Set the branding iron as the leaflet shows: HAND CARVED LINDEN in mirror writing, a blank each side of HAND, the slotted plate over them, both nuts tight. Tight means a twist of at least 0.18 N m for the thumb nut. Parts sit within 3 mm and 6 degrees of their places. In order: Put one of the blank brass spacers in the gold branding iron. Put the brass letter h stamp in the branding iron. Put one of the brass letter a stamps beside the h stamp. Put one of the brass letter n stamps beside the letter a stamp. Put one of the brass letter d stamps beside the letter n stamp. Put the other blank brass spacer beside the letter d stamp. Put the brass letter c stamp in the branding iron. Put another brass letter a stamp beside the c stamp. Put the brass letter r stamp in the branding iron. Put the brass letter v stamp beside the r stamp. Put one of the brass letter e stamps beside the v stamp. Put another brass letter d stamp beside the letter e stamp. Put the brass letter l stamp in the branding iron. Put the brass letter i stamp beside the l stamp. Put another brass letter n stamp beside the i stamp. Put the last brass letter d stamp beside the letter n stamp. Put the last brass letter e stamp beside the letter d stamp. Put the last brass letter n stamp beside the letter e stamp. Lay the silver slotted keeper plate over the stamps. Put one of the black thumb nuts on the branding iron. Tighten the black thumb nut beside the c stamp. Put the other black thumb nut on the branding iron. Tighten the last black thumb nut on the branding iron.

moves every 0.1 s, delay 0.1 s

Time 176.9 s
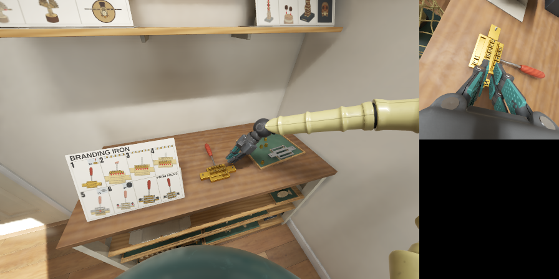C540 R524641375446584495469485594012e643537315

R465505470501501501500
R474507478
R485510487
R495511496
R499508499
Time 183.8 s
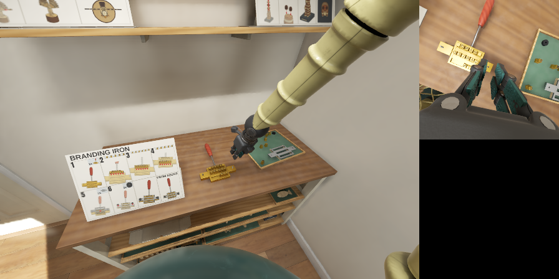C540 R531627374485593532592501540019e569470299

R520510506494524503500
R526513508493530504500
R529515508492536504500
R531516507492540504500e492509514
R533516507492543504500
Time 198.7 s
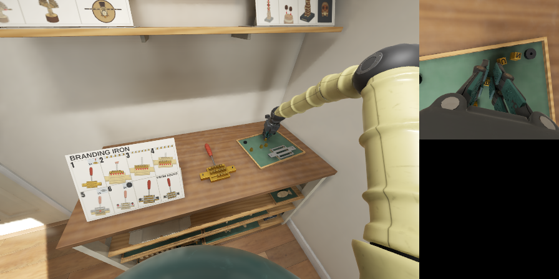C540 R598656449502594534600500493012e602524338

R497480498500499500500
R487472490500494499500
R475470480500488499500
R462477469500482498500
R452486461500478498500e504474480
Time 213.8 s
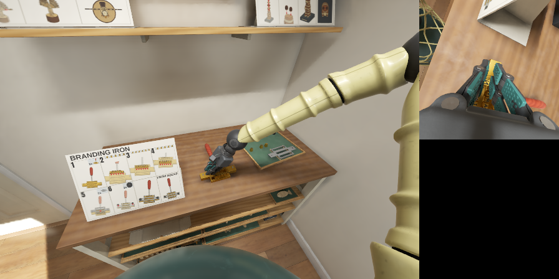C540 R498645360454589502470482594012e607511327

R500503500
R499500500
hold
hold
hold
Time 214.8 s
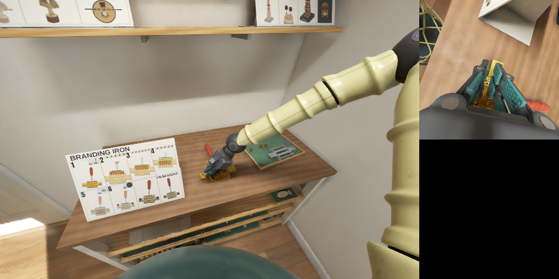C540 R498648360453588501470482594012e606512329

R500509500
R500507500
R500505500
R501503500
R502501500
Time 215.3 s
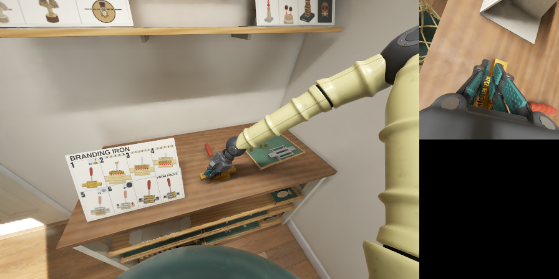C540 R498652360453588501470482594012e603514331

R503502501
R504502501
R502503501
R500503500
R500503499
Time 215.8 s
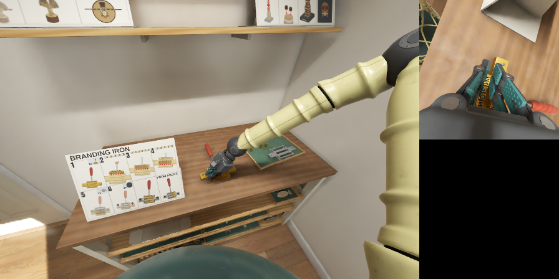C540 R499653360453588502470482594012e605515331

R500504498499500500500
R500505500494500498500
R499506502488500496500e520535510
R498505504488500497500
R499503503491500498500
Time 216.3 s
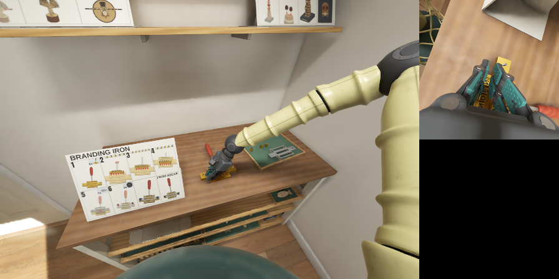C540 R499654360457590492469494595012e608521333

R499503502495500499500
hold
hold
R500500500500500500500
hold
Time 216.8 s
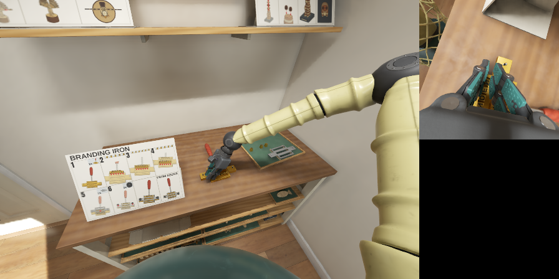C540 R499654361458590486469500595012e611527335

hold
hold
R500500500500500500514
R500500500500500500507
hold
hold
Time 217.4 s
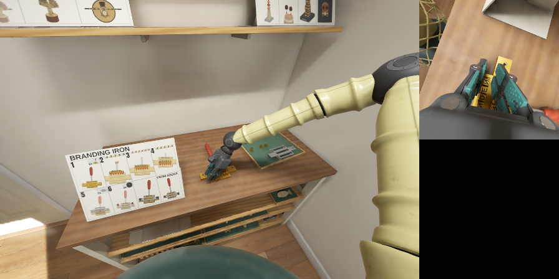C540 R499654361458590485469501595021e611527335

hold
R500492500
R502483501500500500540
R518485508501500499540
R537494516501499497540
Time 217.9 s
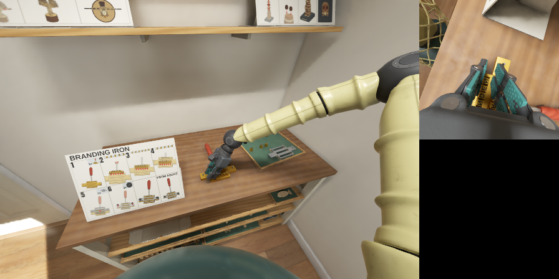C540 R499651361458590486469501595021e612526333

R551500523501499496540
R556502525501499495540e531506482
R558502525502499494529e528504482
R558501525503499493500e522501483
R558501526503499492500
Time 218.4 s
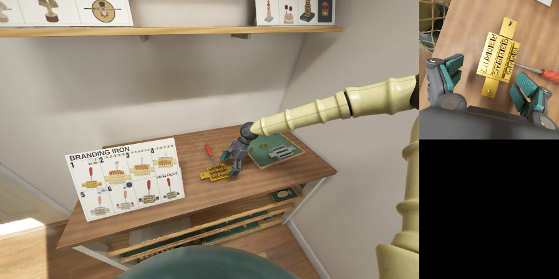C540 R525650373465593488467500595103e627527324

R558502526502498492500
R559501527503498492500
R559501526503499491500e512500489
R559501526503499491500
R558502526503499492500
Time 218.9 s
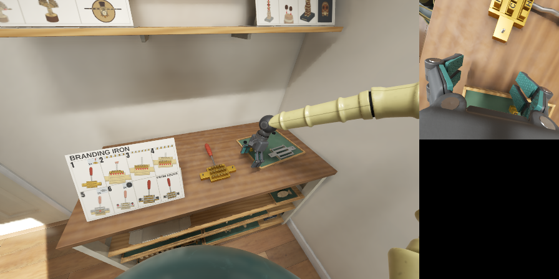C540 R557650387478597492465500594103e636527316

R558502526503498492500
R558501526503498492500e506502495
R558501526503499492500e507505496
R558501526503499492500e506506497
R555501525503499493500e505507499
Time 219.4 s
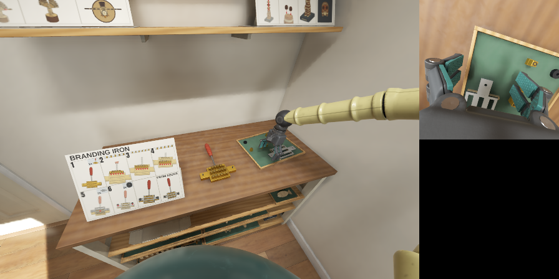C540 R589651401491599496463500593103e641530313

R550501523503499495500
R542501519502500496500
R534502515501500497500
R520505509
R507509504501500498500
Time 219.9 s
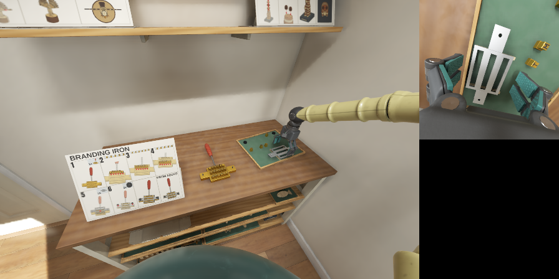C540 R614652412498600499462500592103e643534312

R500508500
hold
hold
hold
R499500500
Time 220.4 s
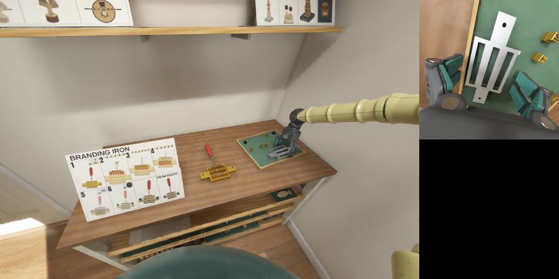C540 R616655413500600500462500592103e643535314

hold
hold
hold
R498508500
R497515500
R498516500
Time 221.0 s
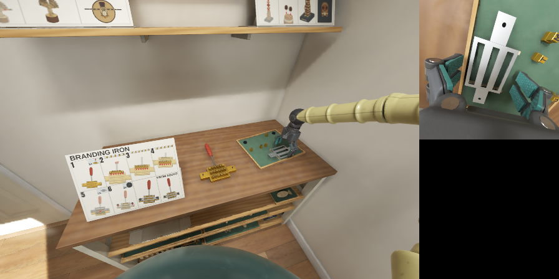C540 R615656413500600500462500592103e643536314

R499511500e502508502
R499505499e503506500
Re501502500
hold
R499499500500499500500
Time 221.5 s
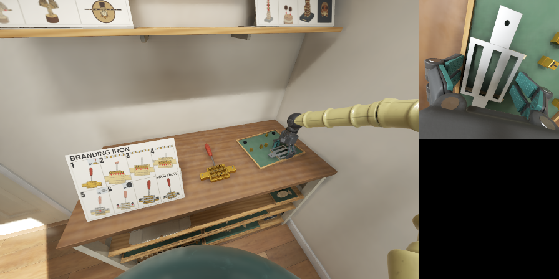C540 R615662413500600500462500592103e643539316

R500499500500499500474
hold
hold
hold
R499498500
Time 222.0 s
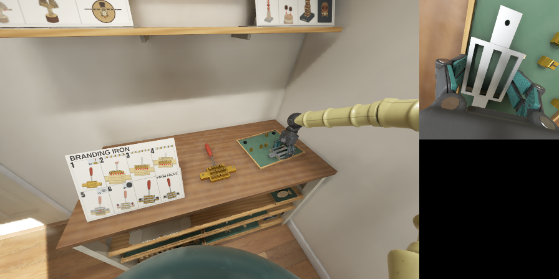C540 R615661413500600500461500592090e643539316

R499492500
R498485499
R490479496
R479477492500501500500
R465480487
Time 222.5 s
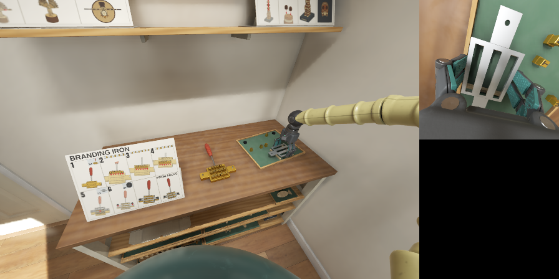C540 R613656413500600500461500592090e643536314

R455487483499501500500e490483501
R450493482e487485504
R450495481500501500500e485485506
R449496480
R448497481500501501500
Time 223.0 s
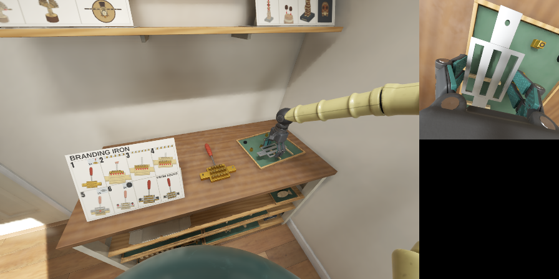C540 R590650404500600500463500593090e636526314

R448498481499501501500
R449499481499502501500e477488511
R450499481e476489511
R450498481500501500500e474488512
R448498481500501500500e471487513
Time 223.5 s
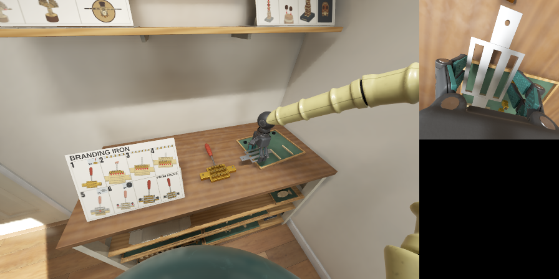C540 R563649393500600500465500594090e624517320

R448499481e469488513
R449500481500501501500e468490513
R450499481500502501500e467490512
R450499481e464491512
R450500480500501500500e463492512
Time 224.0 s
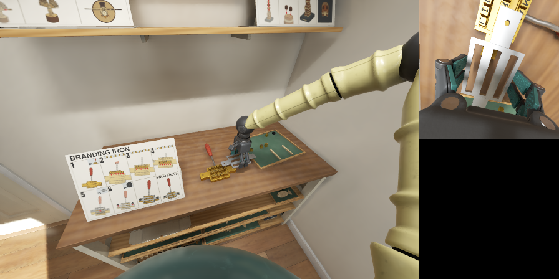C540 R535649383500600500468500595090e606511327

R452501482
R457502484
R466504487
R476507491499501501500
R488509495
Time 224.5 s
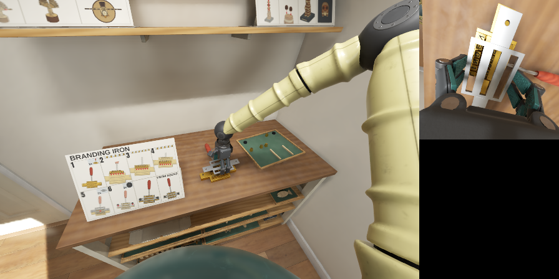C540 R512650374500600500469500595090e586507333

R496510499
hold
R500501500
hold
hold
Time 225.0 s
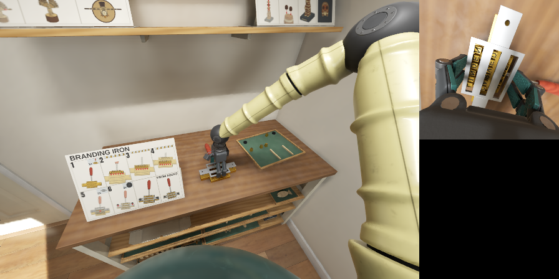C540 R509654373499600499469500595090e583509335

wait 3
R501501500501500500500
R502503499
R502503498502500500500
R501503499
R500502500e500502501
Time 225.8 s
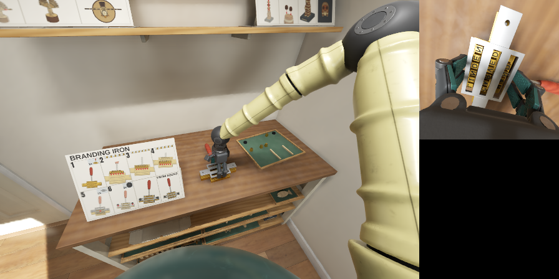C540 R509655372499600500469499595090e582508335

R500503500e501504502
R500504500e499503502
R499504499e498503503
R500505499
R500506500
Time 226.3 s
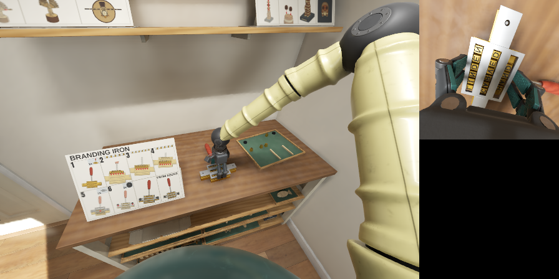C540 R509657372499600502470498595090e581509336

R500505500
R500504500
R500504500
R500503500
R500500500
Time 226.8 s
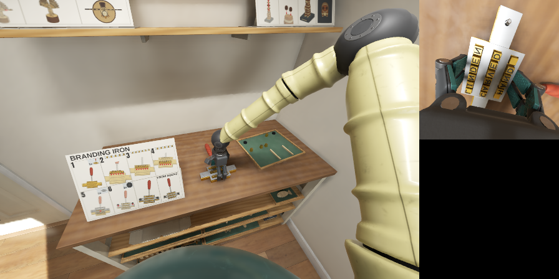C540 R509660372499600501469498595090e580511337

hold
hold
hold
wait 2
R500500500500500500514
R500500500500500500512
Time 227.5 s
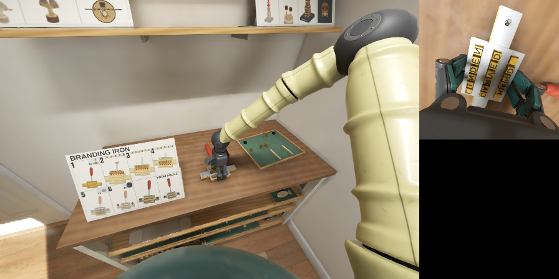C540 R509660372499600501469498595090e580511337

hold
hold
R499499500
R500491500
R501481501500498500460
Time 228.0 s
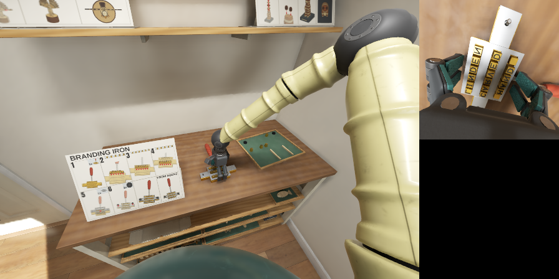C540 R509660372499600501469498595102e580511337

R511478513500492500460
R524482529500484499460
R534489543499476500471e545523499
R538494548499470500500e547532501
R539497548500467500500e541534502
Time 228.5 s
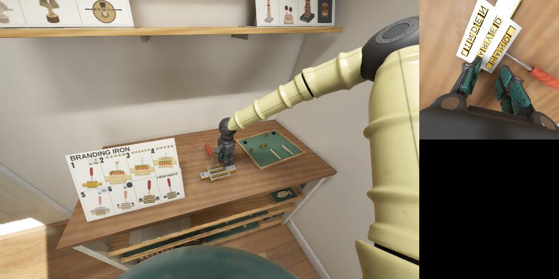C540 R520651386499600501444499583038e594513334

R538498546500465499500e534532502
R536499545500464499500e527531503
R535501545500463499500e521530503
R537501546501464500500e517530504
R538500547501464500500e513529505
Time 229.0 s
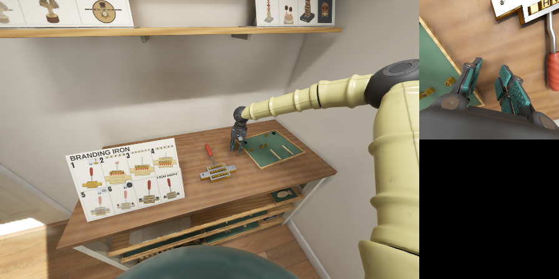C540 R540650411500600499405500530039e612531336

R536500546501468499500e508526506
R533501543501474499500e503524507
R528502536501480500500
R522503528501486500500
R513506517501493499500
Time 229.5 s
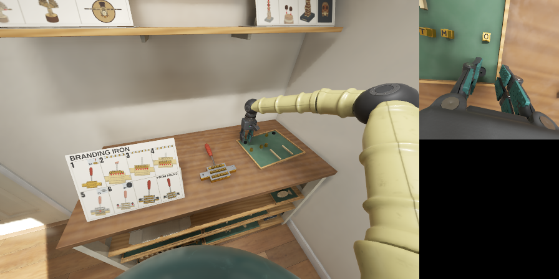C540 R559650434499600499402499481039e616545339

R504510506
R499508501
hold
hold
hold
hold
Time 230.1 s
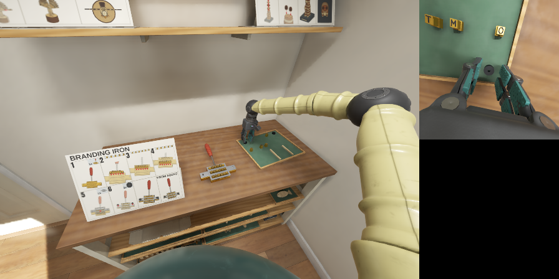C540 R561653437500600500403500477039e615548340

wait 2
R498505502
R497511504500499501500
R497515503
R499514501
R500511500
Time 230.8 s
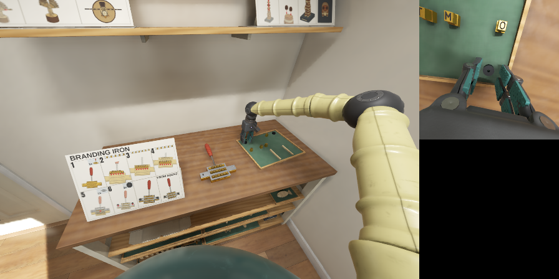C540 R560658438499600500403499476039e614551342

R500507500
R499503500
R499501500500500500474
hold
hold
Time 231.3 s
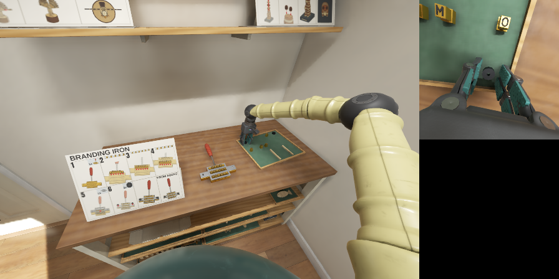C540 R560661438499600500403499476038e613553343

hold
R500498500e502501499
R500490500e503498498
R499480498e503490496
R493472486500498500500e507480491
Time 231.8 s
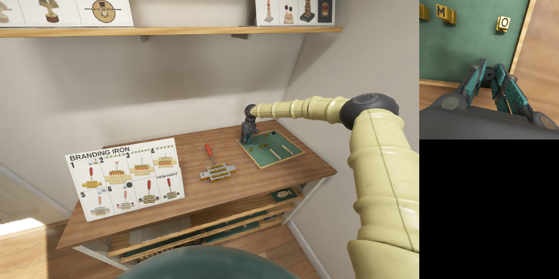C540 R560660438499600500403499476022e614553342

R486471472500495500500e512475486
R480478458500492499500e515476484
R476488447499490500500e516479483
R472496442499489500500e513481484
R472498441499488500500e510484487
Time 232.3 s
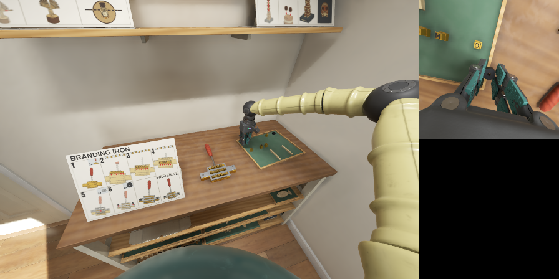C540 R552648421500600501406500466022e620541335

R471499440499487500500e508486489
R472499441499488500500e506488491
R474501445498490500500
R476501451498491501500
R479502459499493501500
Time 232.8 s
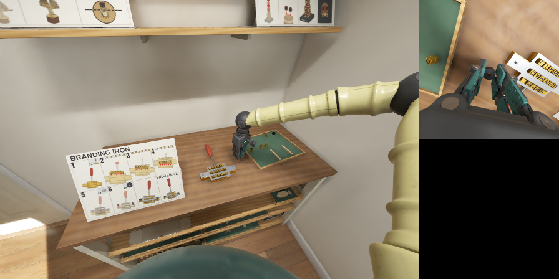C540 R538648390500600501415501447022e624532329

R484503468499496500500e499497499
R491507482
R497511494
hold
R500502500
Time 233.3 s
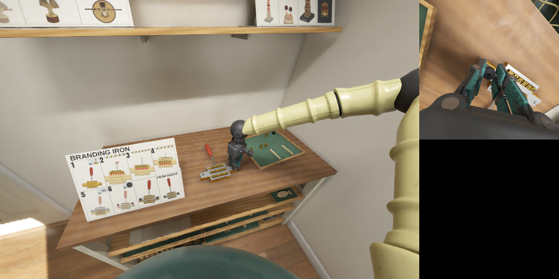C540 R531651376500600499419500441022e623531329

hold
hold
hold
hold
hold
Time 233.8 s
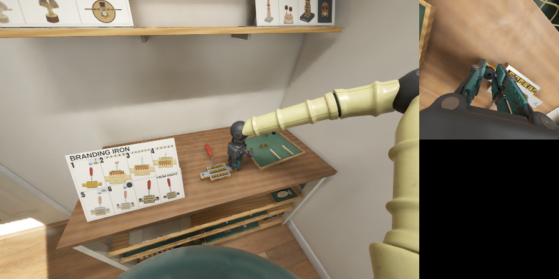C540 R531651376500600499419500441022e623531329

R499501506499500503500
R499503511497500507500
R501504509494500509500
R502504503494500509500
R501503501496500506500
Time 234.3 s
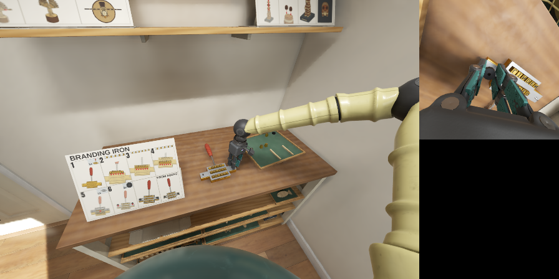C540 R531652380490599493420488441022e626536329

R499503500498500503500
R499503500499500501500
R499503499
R499502499
R498501498501500499500
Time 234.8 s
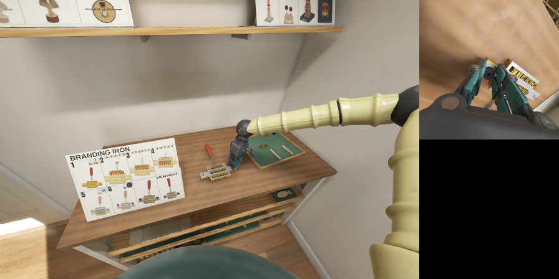C540 R531654380486598490420483442022e629541328

R497501498503500495500
R497501499506500491500
R497500499507500490500e481484507
R498500499506500492500
R499501499503500496500
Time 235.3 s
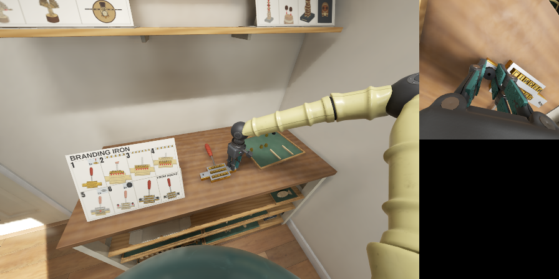C540 R530655379498600499419497441022e623535331

R500502500501500499500
hold
R500501500
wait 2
R500501500500521500500
R500501500500542500500
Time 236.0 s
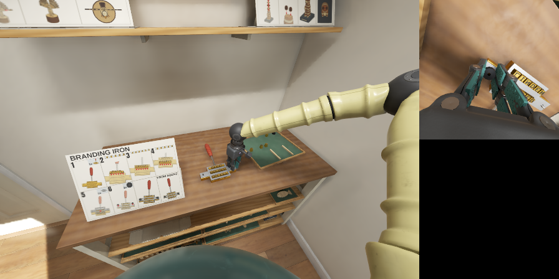C540 R530655379500600500417500444022e621534332

R500501500500551500500e489488501
R500501500500553500500e491489500
R500501500500553500500
R500501500500553500500e487486501
R500501500500553500500
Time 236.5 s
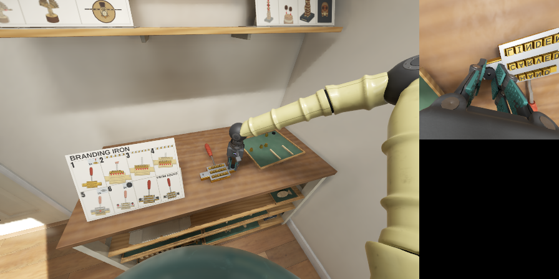C540 R530655379500600500407500536022e615527332

R500501500500553500500e486486500
R500501500500553500500
R500501500500554500500e483484500
R500501500500554500500
R500501500500555500500e478481500
